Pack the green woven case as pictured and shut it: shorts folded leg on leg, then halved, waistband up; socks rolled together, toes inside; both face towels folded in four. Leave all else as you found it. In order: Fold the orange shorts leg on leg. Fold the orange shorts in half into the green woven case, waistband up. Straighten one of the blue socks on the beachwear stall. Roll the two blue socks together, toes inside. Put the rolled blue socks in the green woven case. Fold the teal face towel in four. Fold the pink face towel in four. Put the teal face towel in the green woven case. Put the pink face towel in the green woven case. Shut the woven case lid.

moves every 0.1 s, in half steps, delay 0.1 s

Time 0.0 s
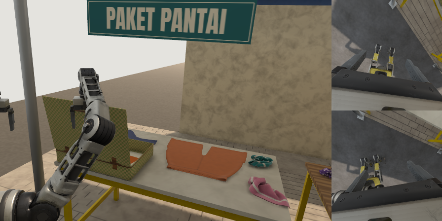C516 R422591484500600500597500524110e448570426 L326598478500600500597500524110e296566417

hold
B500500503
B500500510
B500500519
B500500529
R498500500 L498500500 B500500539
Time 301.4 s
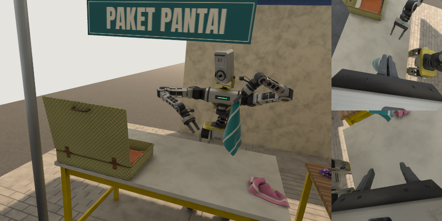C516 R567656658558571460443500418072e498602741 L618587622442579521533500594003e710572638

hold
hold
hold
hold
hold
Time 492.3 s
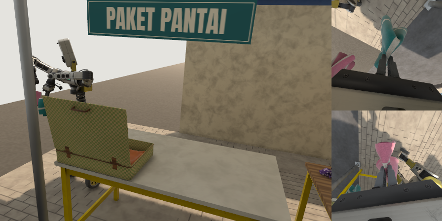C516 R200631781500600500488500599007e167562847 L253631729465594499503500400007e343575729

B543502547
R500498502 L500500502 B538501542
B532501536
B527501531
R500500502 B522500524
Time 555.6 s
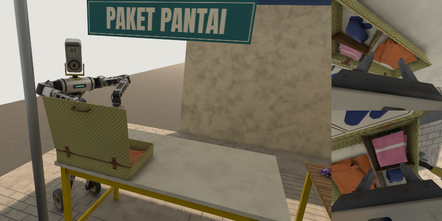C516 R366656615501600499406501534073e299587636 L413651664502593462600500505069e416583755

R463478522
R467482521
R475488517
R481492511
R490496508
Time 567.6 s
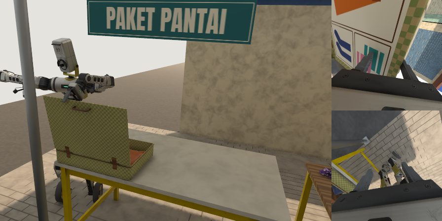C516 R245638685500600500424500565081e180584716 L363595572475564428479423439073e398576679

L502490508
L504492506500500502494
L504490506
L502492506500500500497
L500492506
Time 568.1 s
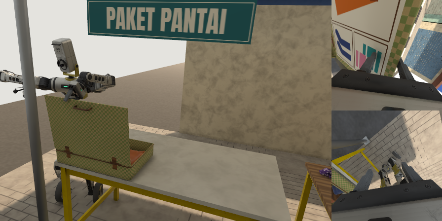C516 R245638685500600500424500565081e180584716 L364592574474564427479423440055e399575680

hold
hold
L500498500
hold
hold
L503498512500500500497
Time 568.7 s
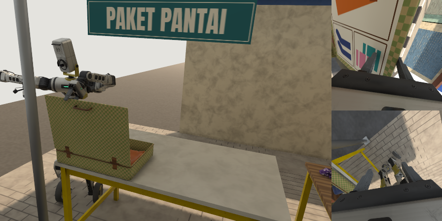C516 R245638685500600500424500565081e180584716 L363592574475564427479423439055e400574681

L509494524502500500491
L516492541e535486532
L520496549502500500495
L522496555
L519496557500500500496
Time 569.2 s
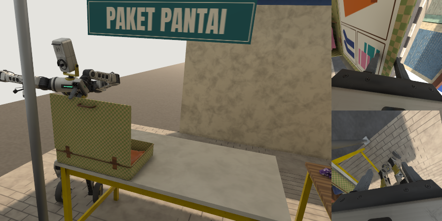C516 R245638685500600500424500565081e180583716 L367590584475565428479424439041e406572687

L519498557
L517502557502500498496
L520504555504500498500
L520506555504500498500
L520508555504500498500
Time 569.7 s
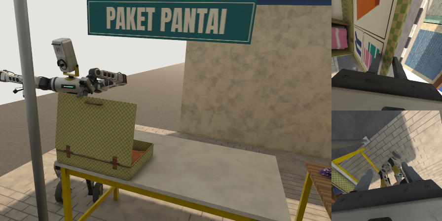C516 R245638685500600500424500565081e180583716 L372590599476566429479425438033e418573698

L517512557506500500497
L518514555
L518516555504500498500
L518518553504500498500
L518520553506500498500
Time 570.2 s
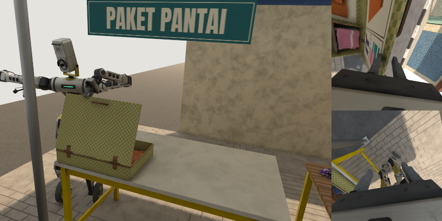C516 R245638685500600500424500565081e180583716 L377594614477568431478427435030e426578709

L518524553
L518526551504500498500
L518526551504500498500
L516528549504500498500
L516532547504502500500
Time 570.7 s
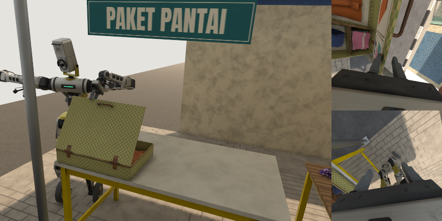C516 R245638685500600500424500565081e180583716 L382600628478571433477430433030e431585720

L516534547506502500500
L514532541
L511526533504500498500
L507520524
L505514516
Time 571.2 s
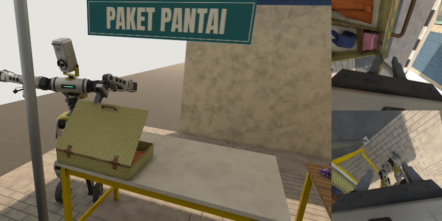C516 R245638685500600500424500565081e180583716 L386609639478574436476432430030e434592730

L504508508
hold
hold
L502508506
L505518514502500500500
L509528524504500498500
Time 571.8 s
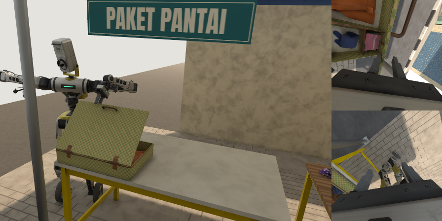C516 R245638685500600500424500565081e180583716 L386611641478574436476433430030e435595733

L511534529
L511538531502500498500
L511538531504500500500e496530534
L511538531504500500500e498532534
L509538530e494532534
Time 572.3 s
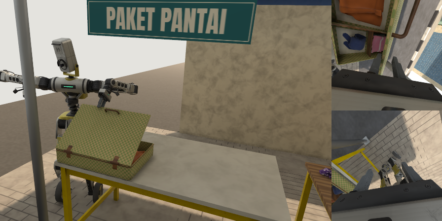C516 R245638685500600500424500565081e180583716 L389620648479576439475435428030e435601741

L509542528504500498500
L509542526
L509544526504500498500
L509542526
L507542522504500498500
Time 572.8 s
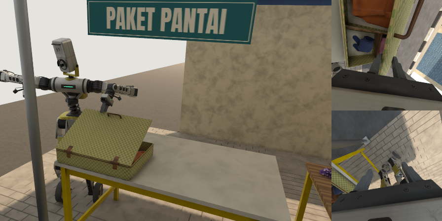C516 R245638685500600500424500565081e180583716 L392631656479578441475437426030e434608751

L507544522
L507546520504500500500e491520530
L505548518504500500503e491518526
L505546516e491512524
L505548516502500498500e491506522
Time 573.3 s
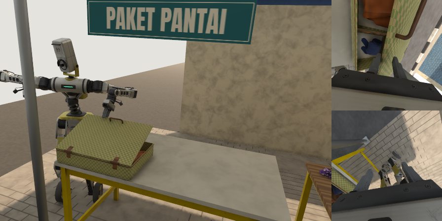C516 R245638685500600500424500565081e180584716 L394643662480580443474440425033e431613759

L505548514504500498500e493504514
L503548512504500498506e495502512
L504548510e496500510
L504548508502500500500e498496506
L502542506504500500500e502490498
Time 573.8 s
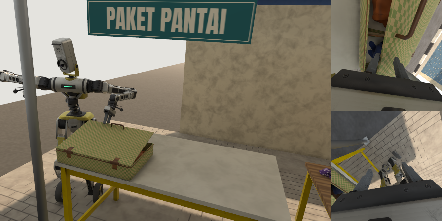C516 R245638685500600500424500565081e180584716 L395656665481581445473442423040e430614763

L502536504504500498504e506480492
L500528502e506480492
L500520500e506482494
L500508500e502492496
hold
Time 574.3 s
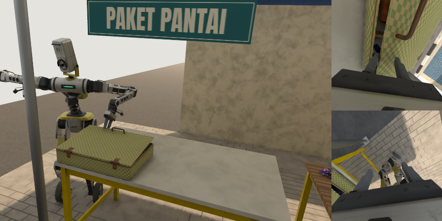C516 R245638685500600500424500565081e180584716 L395665666482583447473444422044e431609762

hold
hold
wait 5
L500502498
L500506498
L500508498
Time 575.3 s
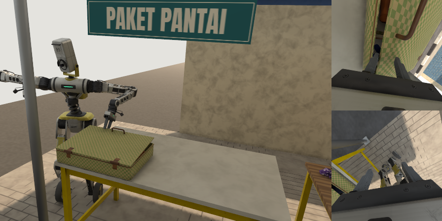C516 R245638685500600500424500565081e180584716 L395666666482583447473444422044e431609762

L500508500e502488494
L500508498e504484492
L498510498e504488492
L498508498
L500508500
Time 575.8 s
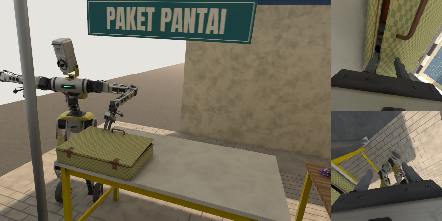C516 R245638685500600500424500565081e180584716 L395668666482583447473444422044e432607761

L500510500
L500510500e502490492
L500508500e502488490
L500508500e502492494
L500508502
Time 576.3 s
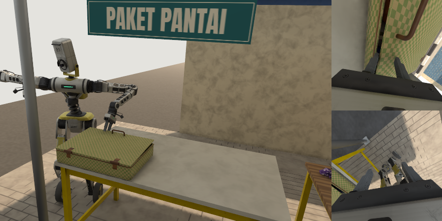C516 R245638685500600500424500565081e180584716 L395671667482583447473444422044e432605760

L500508504
L502506504
L502506506
L502506508
L502506508
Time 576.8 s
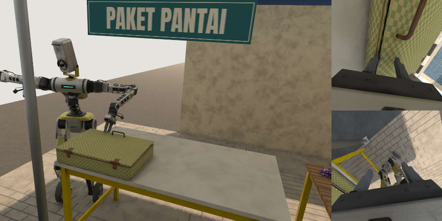C516 R245638685500600500424500565081e180584717 L396673668482583447473444422044e432605760

L504502508
L504500506
L502500506
L502502506
hold
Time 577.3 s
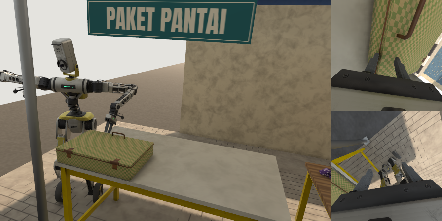C516 R245638685500600500424500565081e180584716 L396673670482583447473444422044e431605762

L500500504
L500500502
hold
hold
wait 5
R500500500500500500511 L502486504500500500506
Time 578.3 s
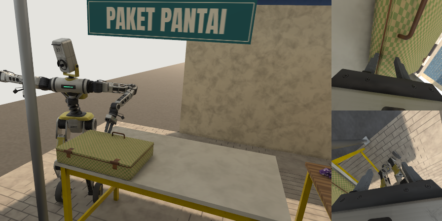C516 R245638685500600500424500565081e180584716 L396673670482583447473444422044e431605763

R500500500500500500529 L506470508500500500518
L511456513
L517450515502500500510
L525452519504498498500e482506533
L529456521506500498509
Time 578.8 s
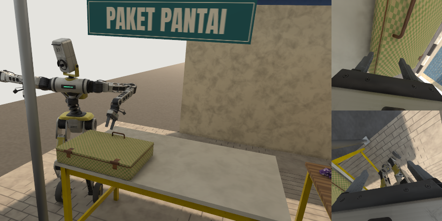C516 R245638685500600500424500565110e180584716 L399664673482583448473445421072e429604769

L535458520508500498500
L543462520508500496510
L551466518508500496500
L557468519508500498509e493504512
L563472519508500498500e496504508
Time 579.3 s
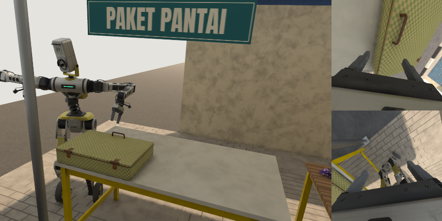C516 R245638685500600500424500565110e180583716 L411653679484587454472451417100e426604776

L567476519508500496507e498502504
L563482517508500496500
L557488515506500498503
L546494512
L534498508502500498500
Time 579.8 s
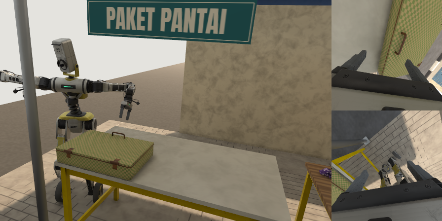C516 R245638685500600500424500565110e180584717 L427648683485590459471457415110e425604777

L518500505
L506500500
hold
L500500500
hold
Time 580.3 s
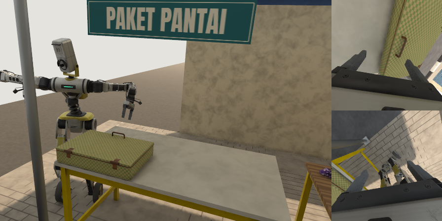C516 R245638685500600500424500565110e180584716 L431648684486591460471458414110e425604777

hold
hold
hold
hold
hold
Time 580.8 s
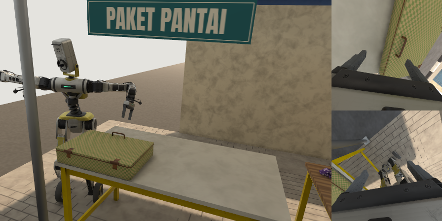C516 R245638685500600500424500565110e180584716 L431648684486591460471458414110e425604777

done
